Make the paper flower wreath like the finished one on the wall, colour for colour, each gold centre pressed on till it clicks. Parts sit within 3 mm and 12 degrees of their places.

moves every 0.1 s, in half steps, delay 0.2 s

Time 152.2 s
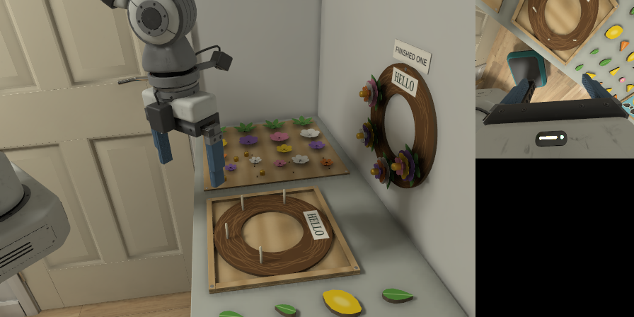C530 R477574368499600500576501435110e402463383

hold
B503500504
B511500513
B521501527
R503502506 B530501543
B539501556
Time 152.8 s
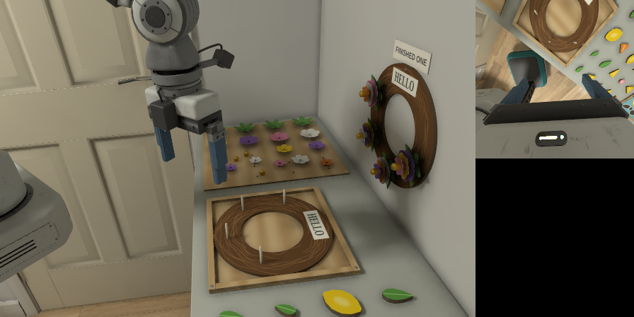C530 R480574374500600501577501436110e405463388

R500500502 B545502569
B548503578
B548503583
B547504582
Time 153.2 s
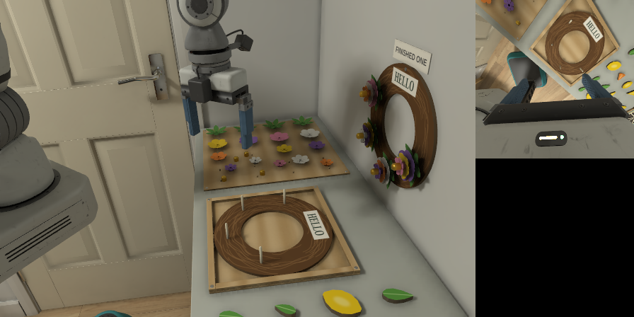C530 R490574404499600500584501446110e414463408

R500500500 B543506575
B535505565
B526506550
B516509525
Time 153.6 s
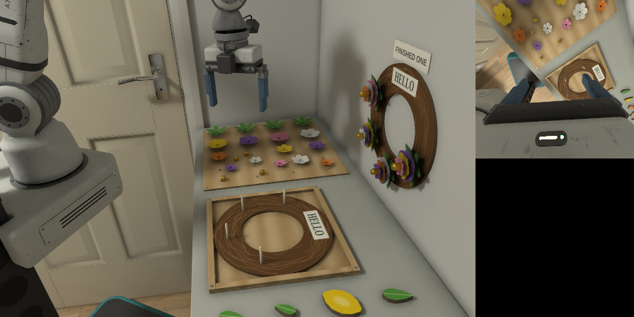C530 R497575442499600500593501463110e421463431

R498498498
R501498492
hold
hold
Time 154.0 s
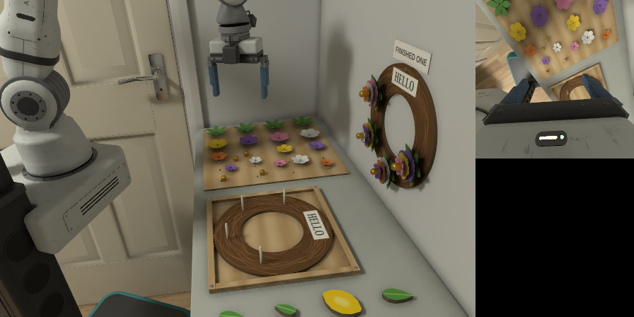C530 R498574450499600500594501467110e422463436

hold
hold
hold
hold
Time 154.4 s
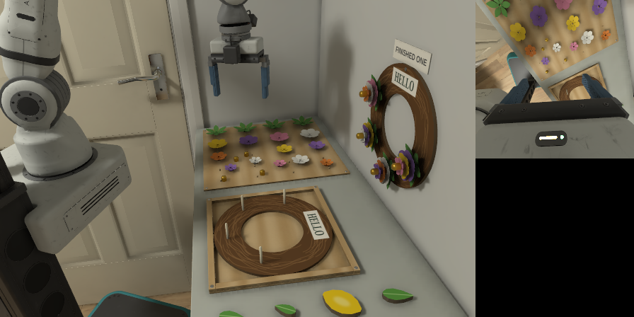C530 R498574450499600500594501467110e423463436

R499512524500504500460 B500500500
R500526548500506500460
R500538577500510500460
R501544587500512500464
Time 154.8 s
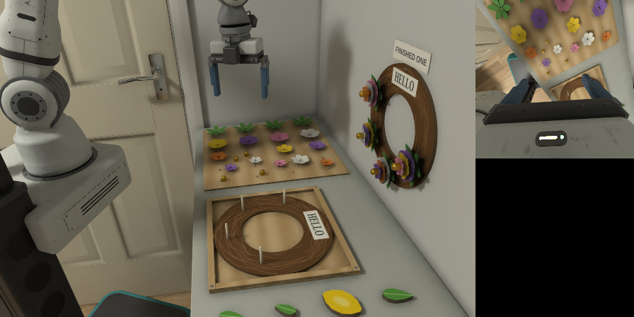C530 R498577456499600500594501465103e425464439

R498546593500512500500
R500550597500512500500
R500548597502512498500
R498548593502512498500
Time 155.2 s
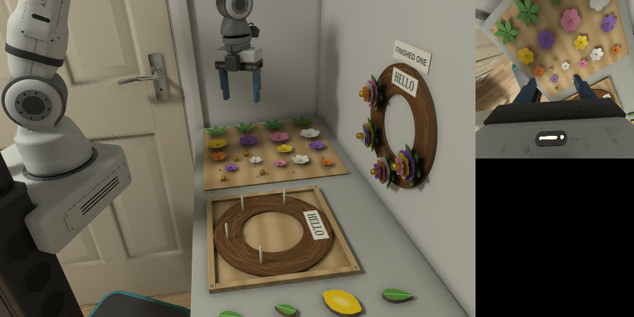C530 R498587475499600499590500457067e432469448

R498548595502512500500
R498552595502514500500
R501556591500514500500
R499560585500512498500
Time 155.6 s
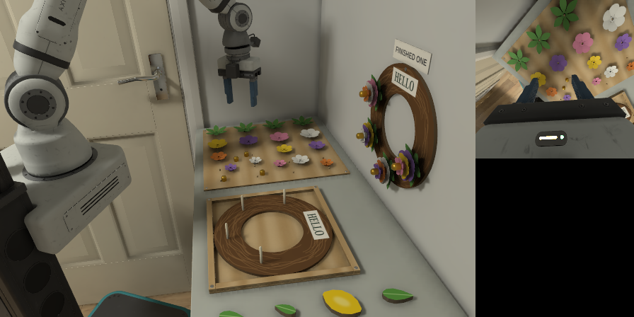C530 R498598495499600500586500449067e439476460

R499570572502512498500
R499576558502512500500
R500564534502508500500
R502546514502506500500
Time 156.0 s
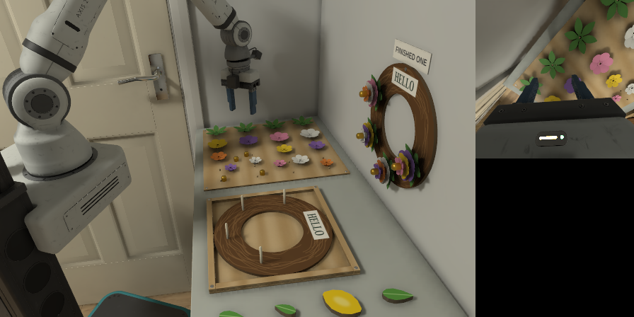C530 R498612510500600499581500441067e446486472

R500528502
R500516498500502498500
R500508498
R498502500500500500500
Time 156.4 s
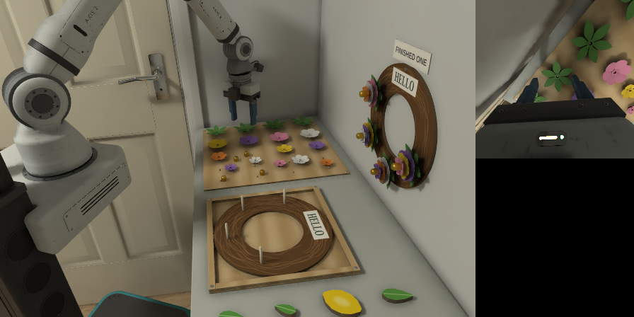C530 R498619512500600500579500438067e449490476

hold
R500500500
hold
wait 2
R505502495
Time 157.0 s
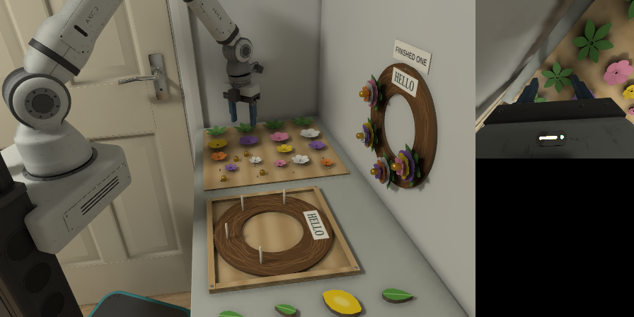C530 R498620512500600500579500438067e449491476

R507506491500498500500
R505512493
R502512496
R500512498
R500512500500500500497
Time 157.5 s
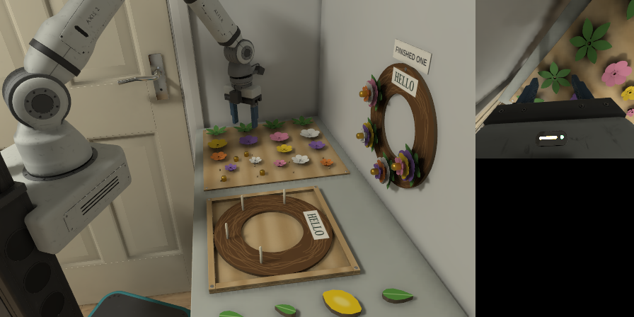C530 R499622511500600500579500439067e451492476

R500512500500500500496
R500508500
R500504500500500500497
hold
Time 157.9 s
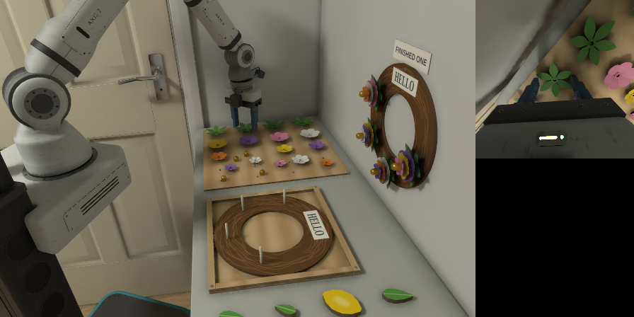C530 R499624511500600500579500439063e452493476

R500500500500500500497
hold
hold
hold
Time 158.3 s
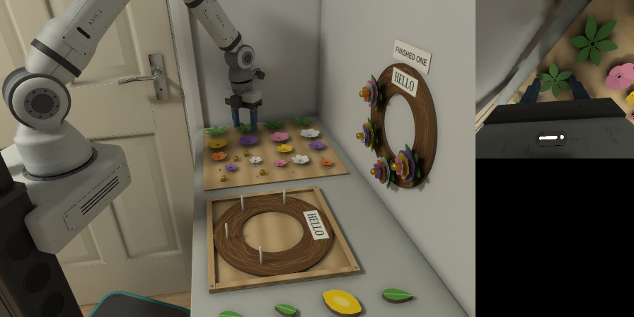C530 R499625511500600500579500439058e452493476

hold
hold
hold
R500500500500500500497
R500500500500500500496
R500500500500500500508
hold
hold
R500500500500500500508
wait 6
R500486500
R500468498
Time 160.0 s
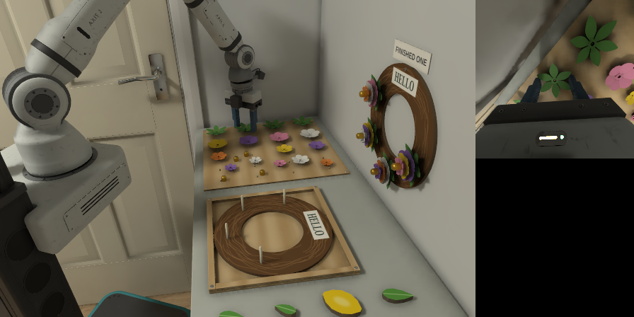C530 R499625511500600500579500439055e452493476

R500444488500502500500
R500432472500504500500
R502440440500506500500
R505462410500506500500
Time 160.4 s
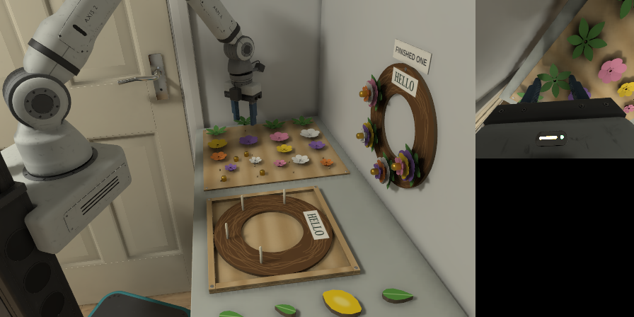C530 R499614508500600500578500438055e448487472

R507482394500506500500
R506494390498508500500
R504500390498508500500
R506500388500506500500
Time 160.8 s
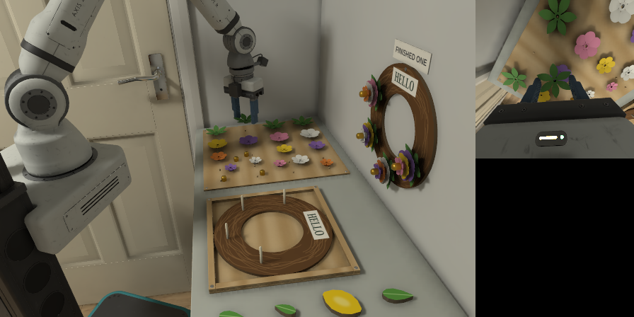C530 R500609488500600500575500434055e446480460

R506500388500506500500
R506500388498506500500
R506500390498506500500
R506500390498506500500
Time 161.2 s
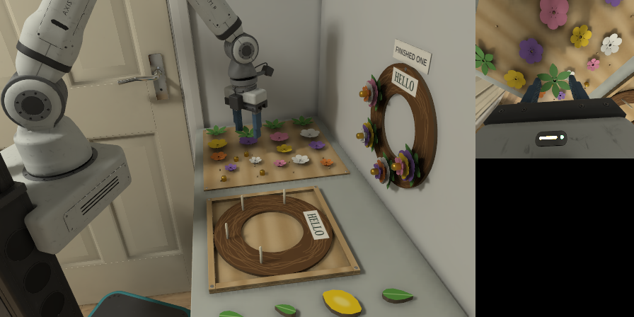C530 R501609464500600500572500431055e446477448

R506500388498508500500
R506500388498508502500
R506498390500506500500
R506500390500506500500
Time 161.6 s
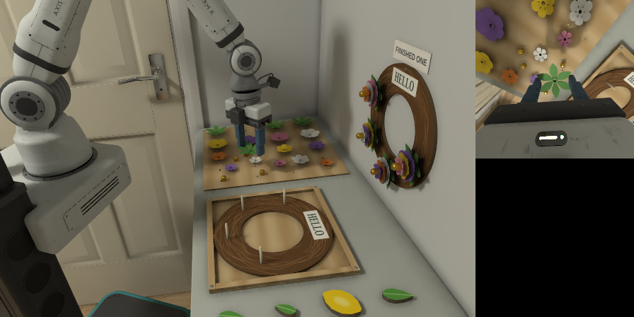C530 R502609440500600500568500427055e447475436

R506500390498506500500
R506500388498506500500
R506500388498506500500
R506500390498508500500
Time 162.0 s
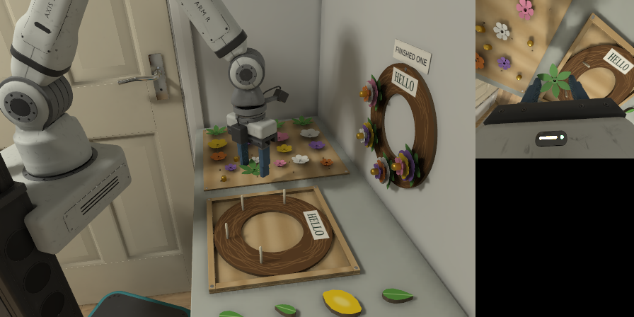C530 R503609417500600500565500424055e448476424

R506500390498508500500
R506498390498506500500
R506498390500506500500
R505500398500506502500
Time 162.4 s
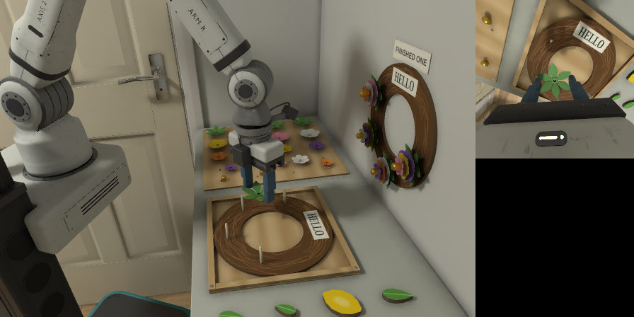C530 R504609393500600500561500421055e448478412

R504500422498506502500
R503500448
R502500470
R502500482
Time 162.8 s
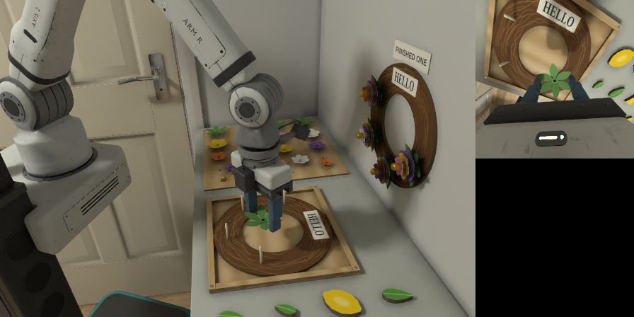C530 R505609376500600500558500419055e449481403

R501500492
hold
hold
R500500500
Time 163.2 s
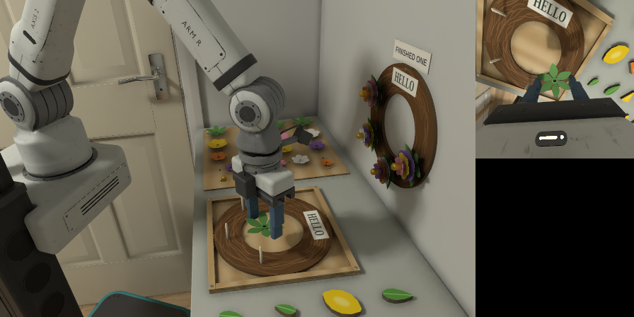C530 R505609374500600500558500419055e449482402

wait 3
R495502489
R491504477
R490506470
R491508475
R494510485
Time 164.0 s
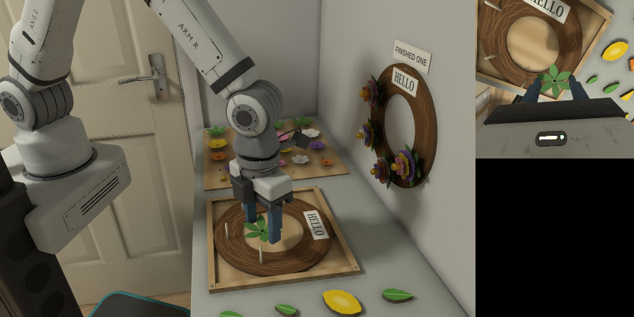C530 R503610370500600500558500419055e449482400

R497510492
R500512498
R502518500
R500528500
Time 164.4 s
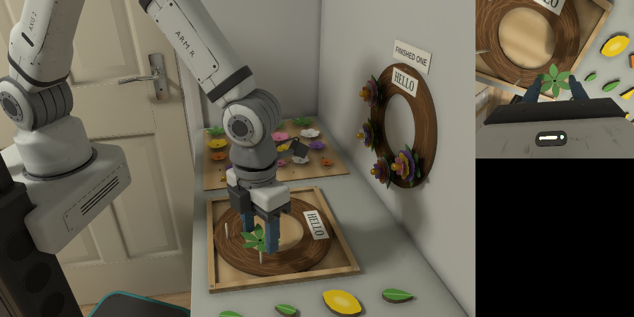C530 R503612367500600500558500419055e449484398

R500534500
R500536500
R500534500
R500526500
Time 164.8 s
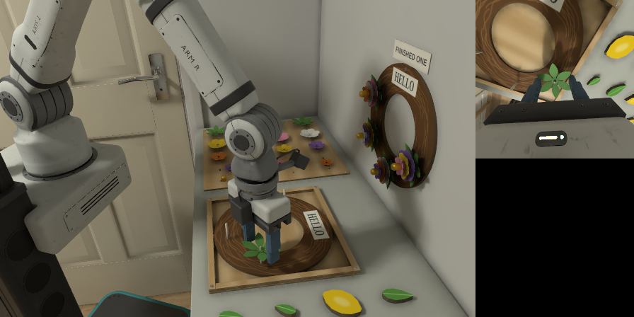C530 R503619367500600500558500419055e453487396

R500518500
hold
hold
hold
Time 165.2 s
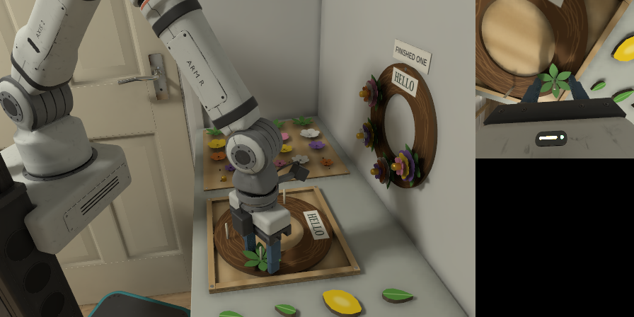C530 R503623367500600500558500419055e455490395

hold
R500500500500500500510
R500500500500500500509
hold
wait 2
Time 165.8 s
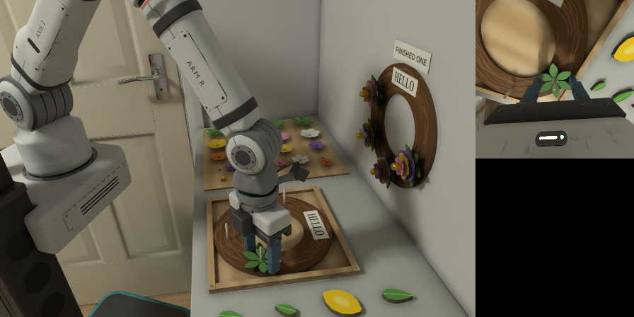C530 R503623367500600500558500419065e455490395

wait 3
R500476502
R499452506
R500440530
R498446560
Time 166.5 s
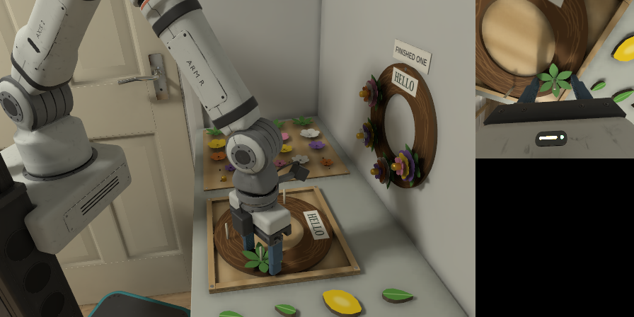C530 R503620367500600500558500419064e452487396

R499466591500502500500
R496486608502504500500
R498498615502506500500
R500502615
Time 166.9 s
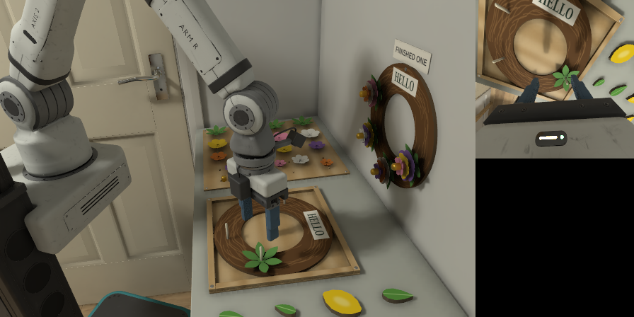C530 R502611382500600499557499418064e448479407

R497500617500504500500
R497500617500504500500
R497500617502504500500
R497500617502506500500
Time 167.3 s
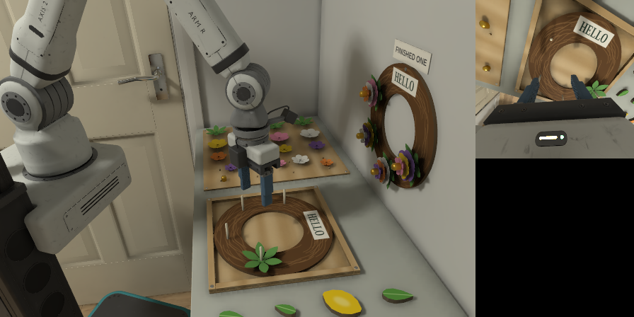C530 R502611406500600499554499416064e448477420

R497500617
R499500617502504498500
R499500617502504498500
R498500615502506500500
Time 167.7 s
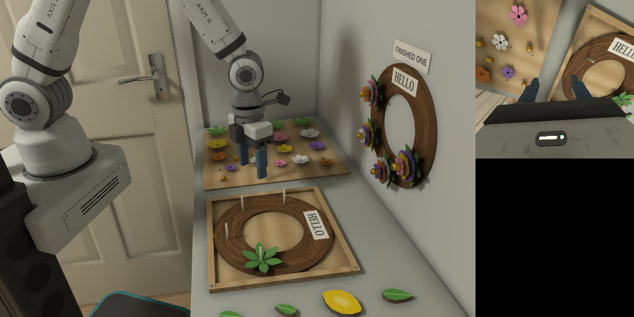C530 R502611431500600499552499414064e448476433

R498500615
R497500617502504500500
R497500617502504500500
R498504615502504500500
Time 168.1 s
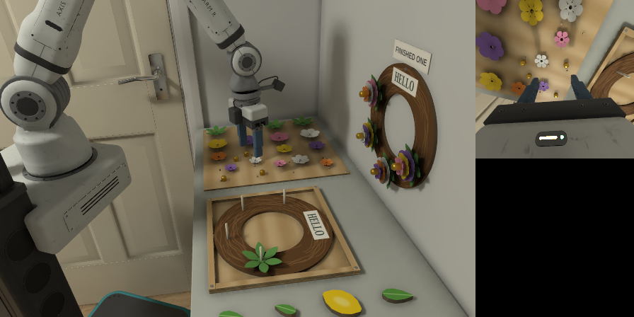C530 R502611456500600499549499413064e448477446

R498516611502504500500
R499526603500504500500
R499530574500504500500
R499530542
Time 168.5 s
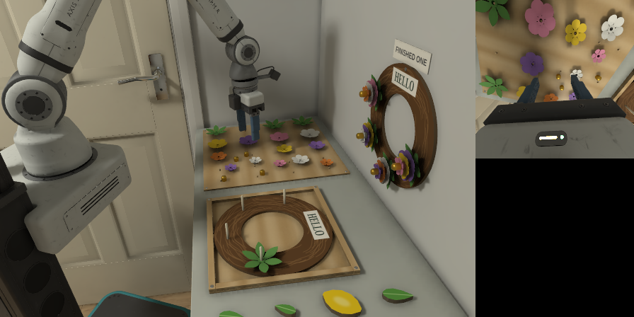C530 R501613480500600500546500411064e449482458

R500524518
R501516508
R501508504
hold
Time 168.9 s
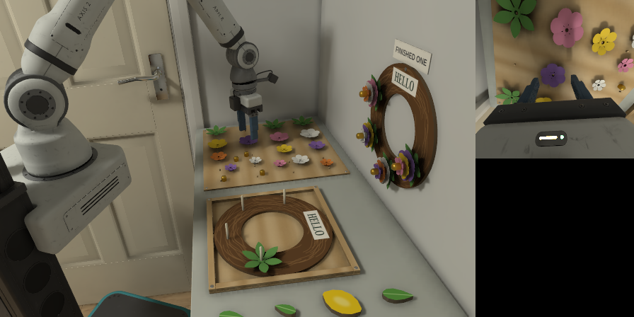C530 R501619488500600499545499411064e452486463

hold
hold
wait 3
R498510500
R498520500
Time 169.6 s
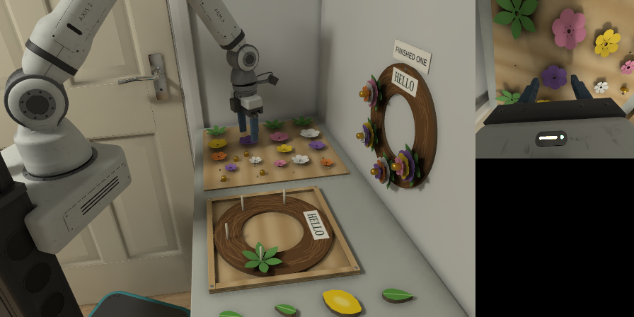C530 R501620488500600500545500411064e452486463

R498520500
R500512500500500500497
R500506500500500500496
R500506500
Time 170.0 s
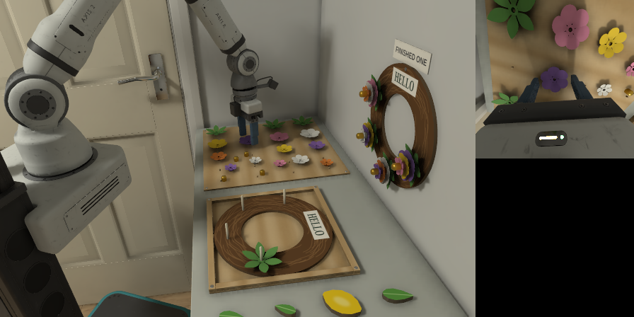C530 R501623488500600499545500411064e454488464

R500504500500500500497
hold
R500500500500500500497
hold
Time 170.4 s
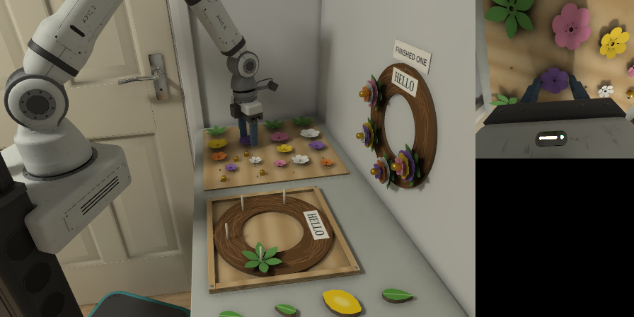C530 R501624488500600499545500411057e454488464

hold
R500500500500500500497
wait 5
R500500500500500500497
R500500500500500500496
R500500500500500500508
hold
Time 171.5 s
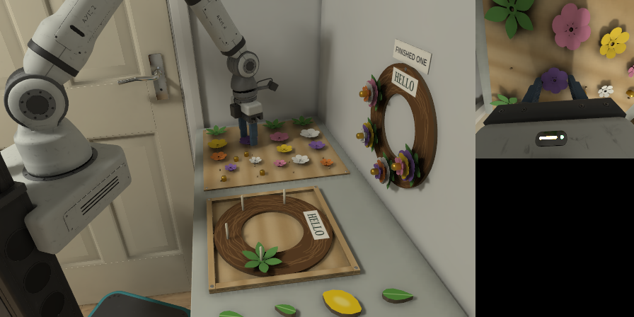C530 R501624488500600499545500411051e454488464

R500500500500500500508
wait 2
R500486500
R500470498
R500446488502504500500
R501432474500508500500
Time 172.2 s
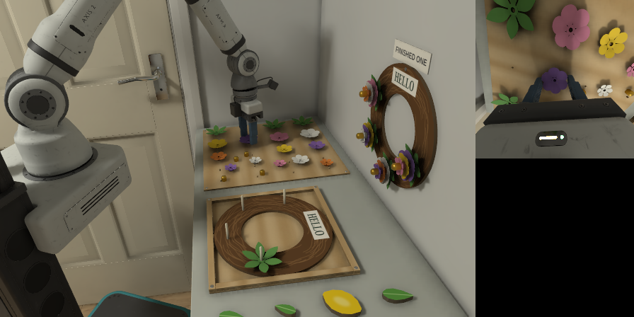C530 R501621488500600499545500411051e453487464

R503438442500508500500
R503458414500508500500
R505480396500510500500
R506494392498510500500
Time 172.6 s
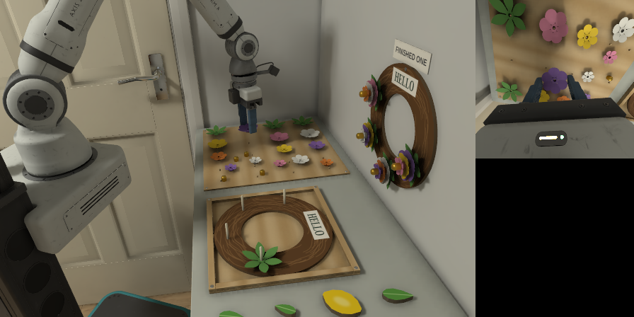C530 R501609477500600500540500408050e447478454

R506500390498510500500
R506500390500510500500
R504500388500510500500
R506500390498510500500
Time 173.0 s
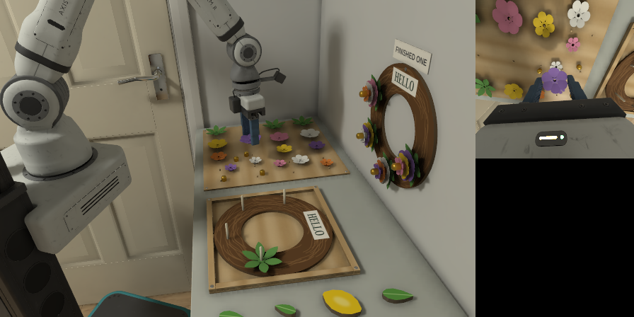C530 R502608454500600501533500405050e447476442

R506500390498510500500
R506500390498510500500
R506500390498510500500
R506500390498508500500
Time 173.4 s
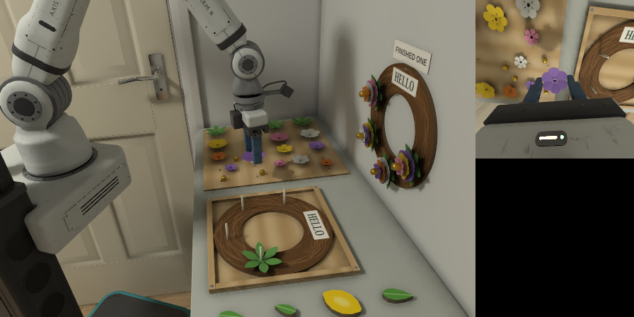C530 R503608431500600500525500403050e447475431

R506500390500508500500
R506500390500510500500
R506500390498510502500
R506500390498510502500
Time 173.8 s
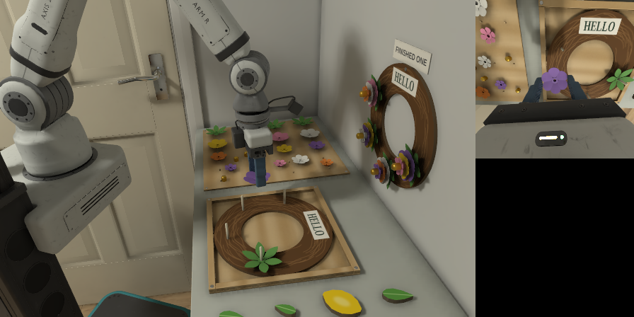C530 R504608407500600501519501402050e448476419

R506500392498510500500
R505500398498510500500
R504498422
R503500448500504500500
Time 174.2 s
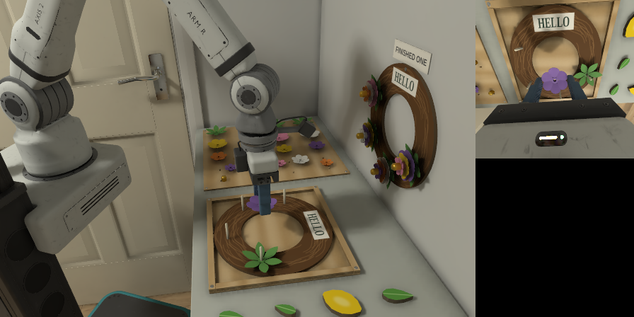C530 R505609384500600500512500401050e449480407

R502500470
R502500482500502500500
R501498492498502500500
hold
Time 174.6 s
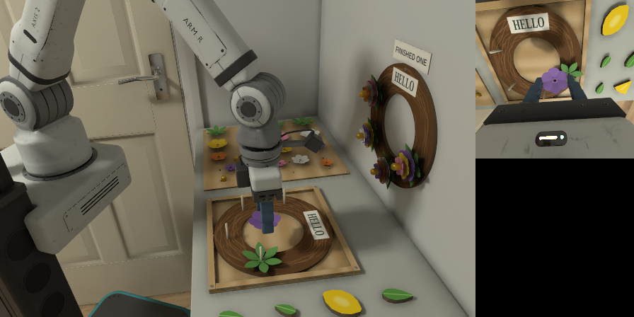C530 R506609376500600500510500400050e449481403

hold
R500500500
hold
hold
hold
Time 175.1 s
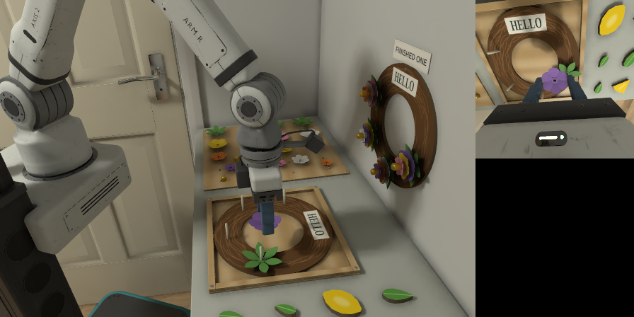C530 R506608376500600500509500400050e449481403

R494502483
R490504468
R489506462
R488508464
R493510477
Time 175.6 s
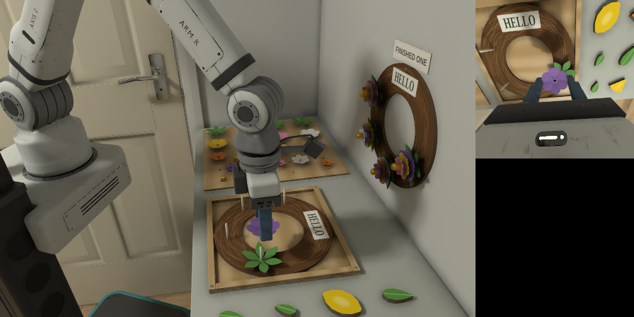C530 R504609371500600500509500400050e448482400

R496512487
R499516496
R500522498
R500534500
